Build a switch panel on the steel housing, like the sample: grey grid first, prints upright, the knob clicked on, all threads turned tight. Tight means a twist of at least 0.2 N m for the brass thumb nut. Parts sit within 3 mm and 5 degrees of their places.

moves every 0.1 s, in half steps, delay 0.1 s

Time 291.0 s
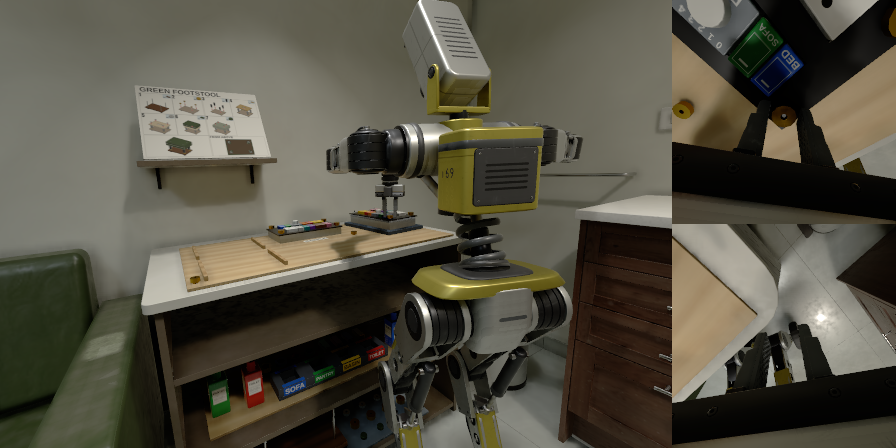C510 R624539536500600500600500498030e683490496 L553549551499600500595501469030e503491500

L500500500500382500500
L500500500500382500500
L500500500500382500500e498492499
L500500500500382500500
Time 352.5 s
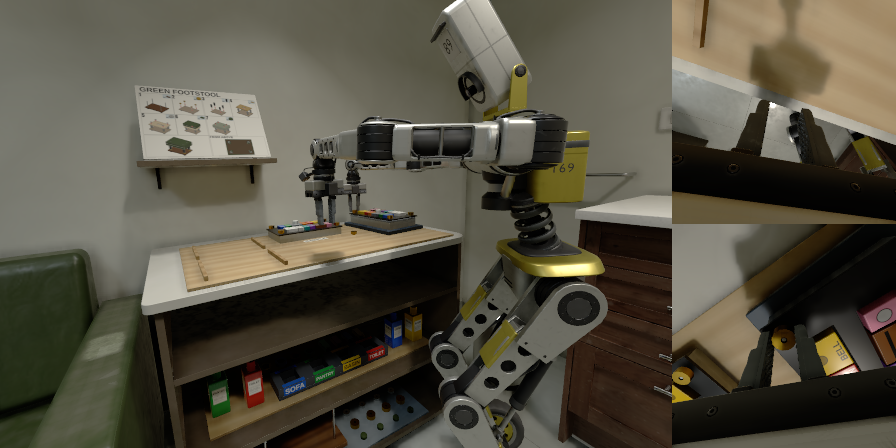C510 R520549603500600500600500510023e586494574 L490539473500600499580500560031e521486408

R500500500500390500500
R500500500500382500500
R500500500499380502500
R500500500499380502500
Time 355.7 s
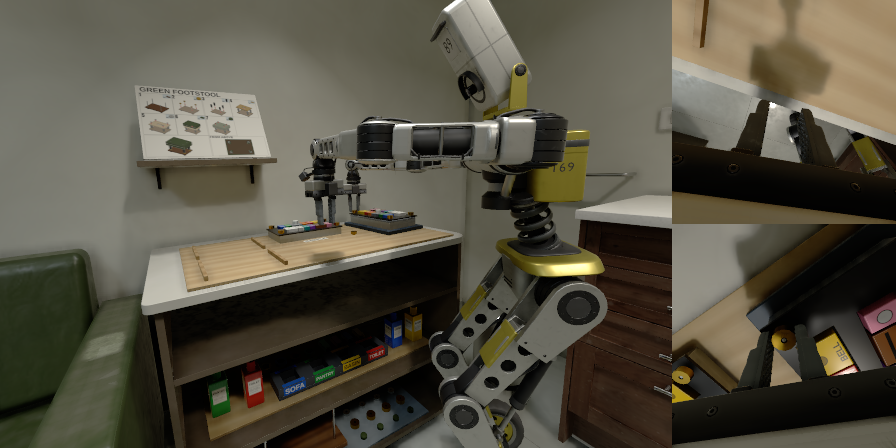C510 R520549603500600500600500508024e586495574 L490539473500600499580500560031e521486408

hold
hold
R500500500500458500508
R500500500500414500500
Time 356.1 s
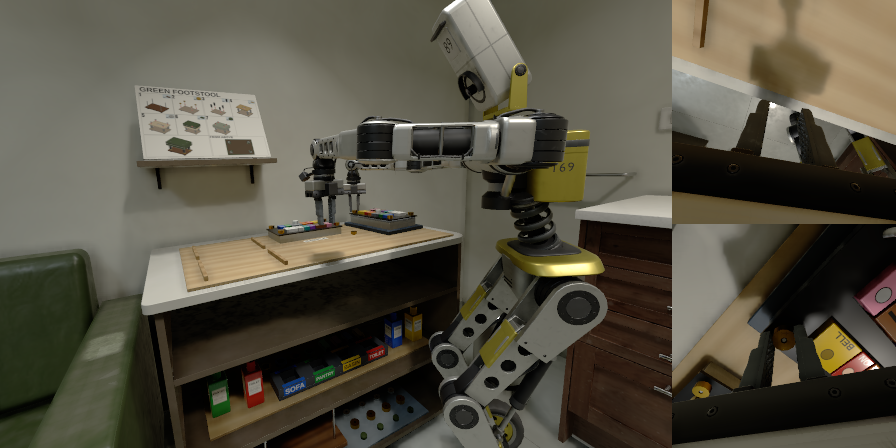C510 R520549603500600500600500496022e586495574 L490539473500600499580500560031e521486408

R500500500500396500500e500492500
R500500500500396500500
R500498500500396500500
R500500500500396500500
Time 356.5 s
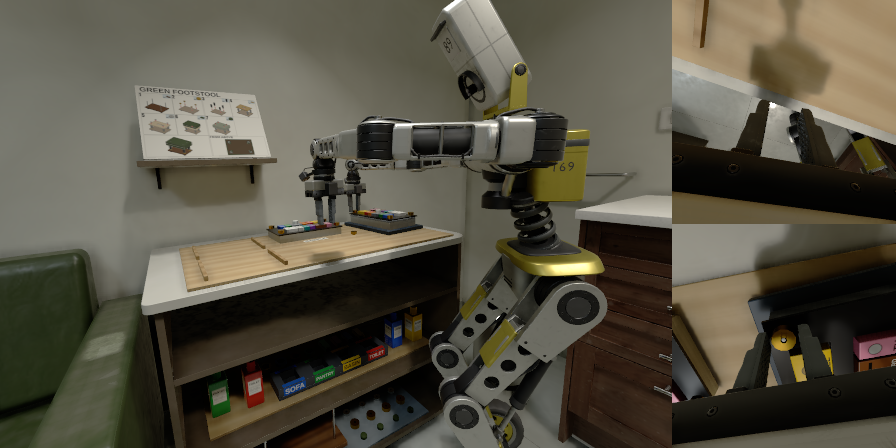C510 R520549603500600500579500561030e586494574 L490539473500600500580500560031e521486408

R500500500500396500500
R500500500500410500470
R500500500500482500500
R500500500500560500500
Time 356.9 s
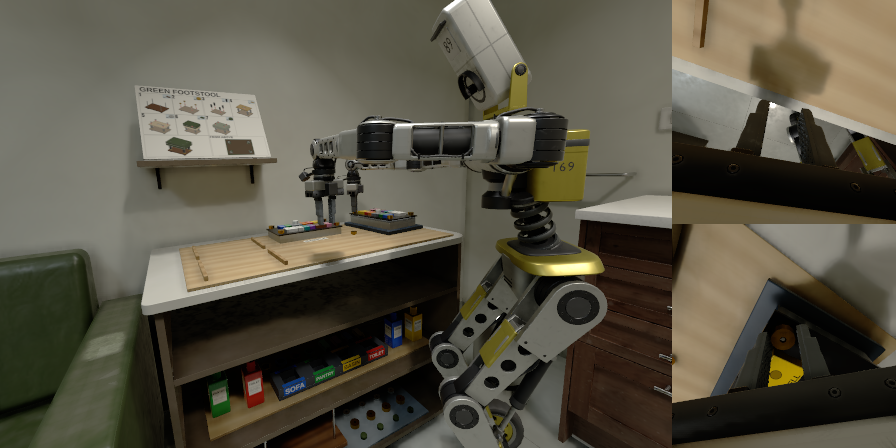C510 R520549603500600500518500598023e586494574 L490539473500600499580500560031e521486408

R500500500500598500500
R500500500500606500500
R500500500500606500500
R500500500500606500500
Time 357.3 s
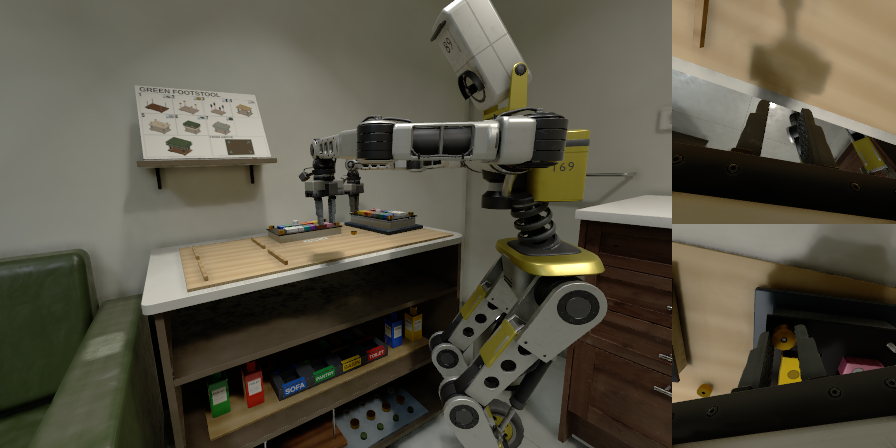C510 R520549603500600500560500580024e586494574 L490539473500600499580500560031e521486408

R500500500500606500500
R500500500500600500500
R500500500500566500500
hold
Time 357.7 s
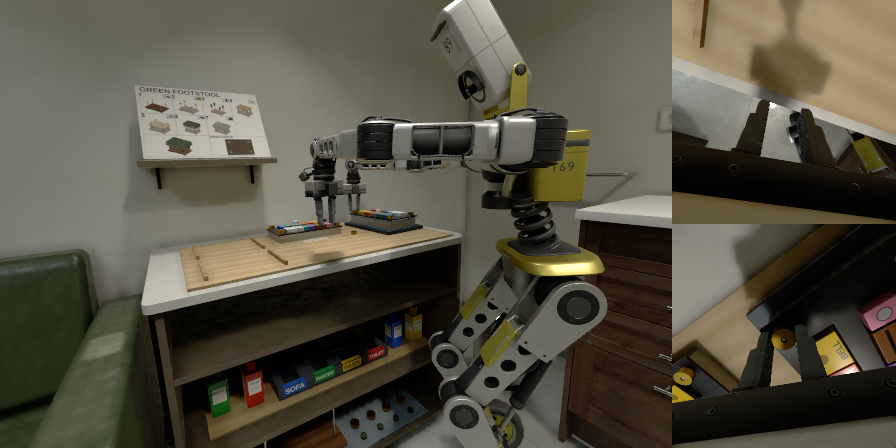C510 R520549603500600500600500508024e586495574 L490539473500600499580500560031e521486408

hold
hold
R500500500500500500510
R500500500500500500508
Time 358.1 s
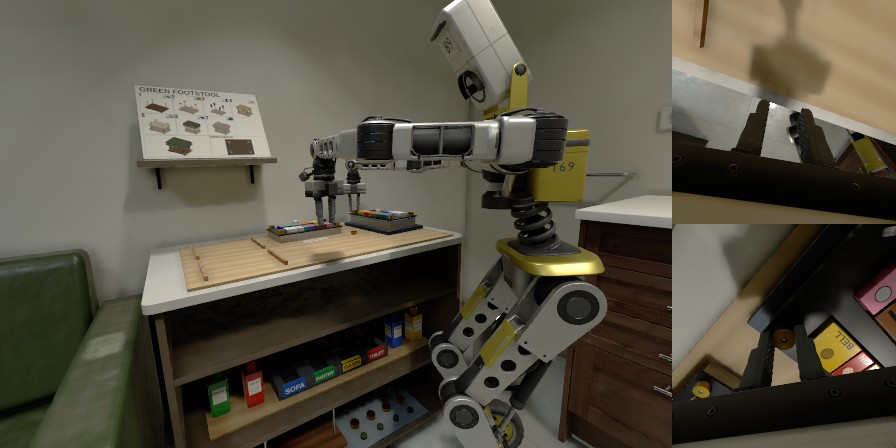C510 R520549603500600500600500496023e586495574 L490539473500600499580500560031e521486408

hold
hold
R500496500
R500486500
R500472496500492500500
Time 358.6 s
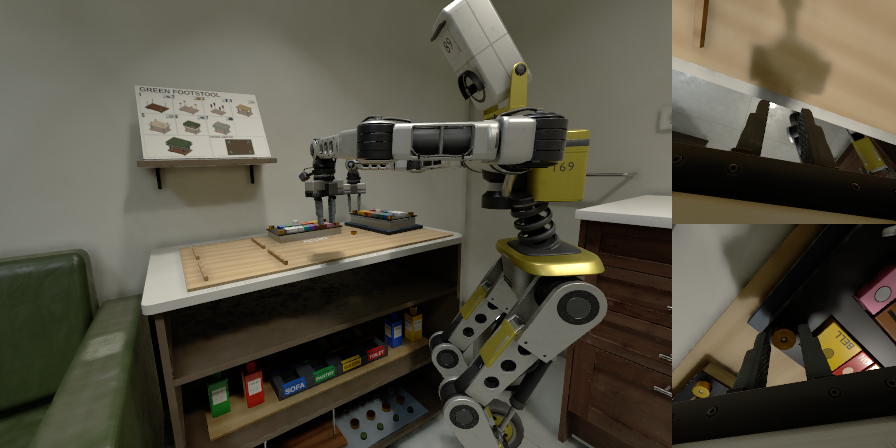C510 R520549603500600500600500496031e586495574 L490539473500600499580500560031e521486408

R498456488500476500500
R498458478500456500500
R498474469500436500500
R498490462500422500512
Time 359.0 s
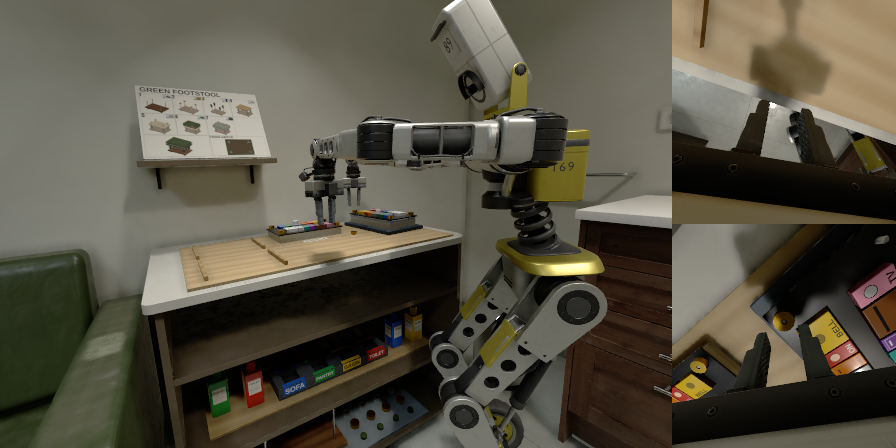C510 R519541600500600500599500514031e587492574 L490539473500600499580500560031e521486408

R495496459500418500500e511492505
R496500457500418500500
R496502457500418500500
R497504460500418500500
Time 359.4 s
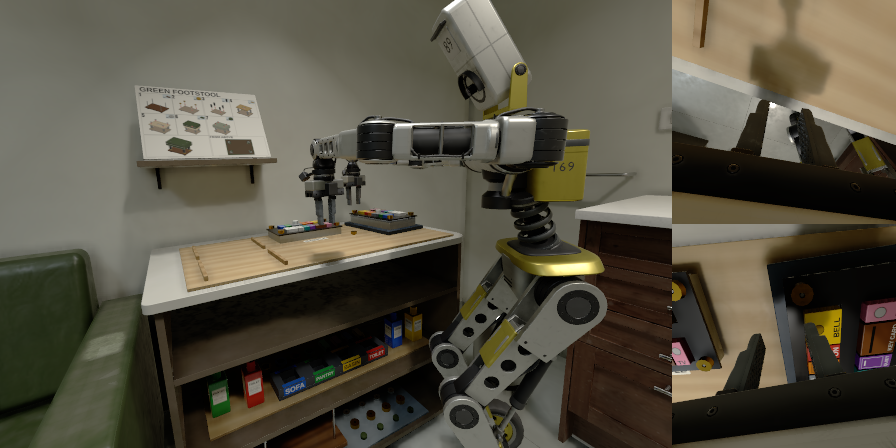C510 R519539593500600500579500561043e589491575 L490539473500600499580500560031e521486408

R497506460500418500500
R497510460500418500500
R497510460500418500500
R497510460498418499500
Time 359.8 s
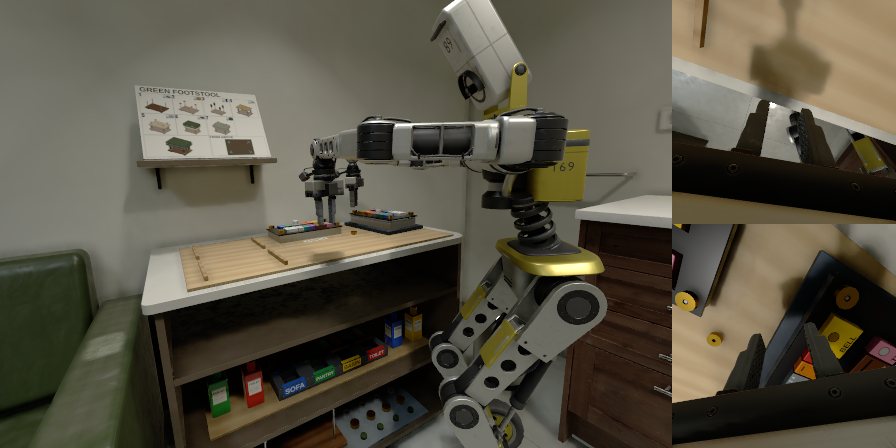C510 R518541583500600500521500598043e590492575 L490539473500600499580500560031e521486408

R496510457498418499500
R496512457500418500500
R495510459500418500500
R497510460500418500500
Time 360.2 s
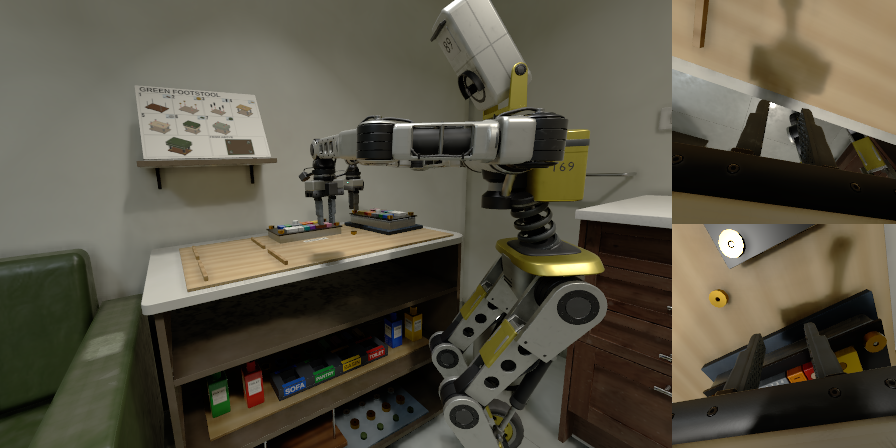C510 R517543574500600500461500592043e589493575 L490539473500600499580500560031e521486408

R497510460500418500500
R497510460500418500500
R497510460500418500500e493498497
R497510460500418500500e493498497
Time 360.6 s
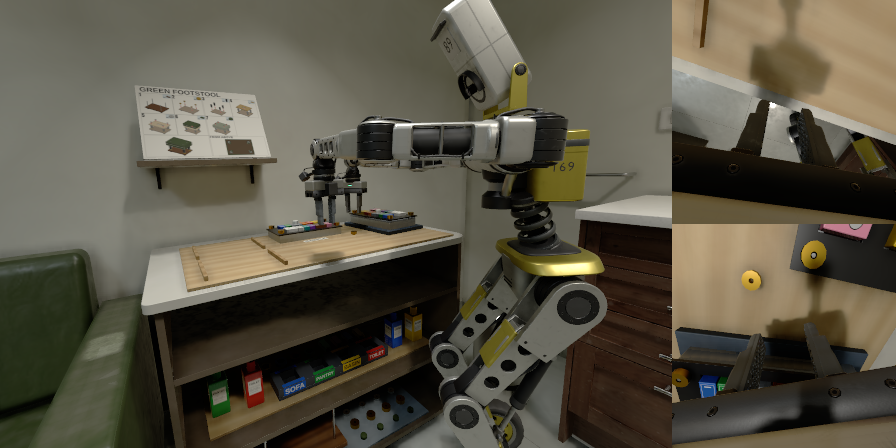C510 R517545565500600500415500552043e588494575 L490539473500600499580500560031e521486408

R495510459498420499500e489502495
R495514459498420499500e487506495
R497520460500422500500e487502495
R498526467500434500500e489504495
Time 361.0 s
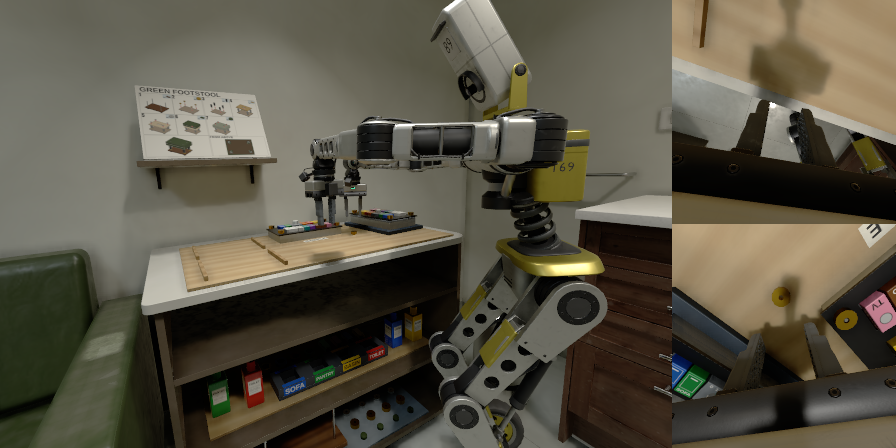C510 R516548556500600500400500494043e586494574 L490539473500600499580500560031e521486408

R498532480500456500500e495514496
R500528489500476500500e499514497
R500516496e498502499
hold
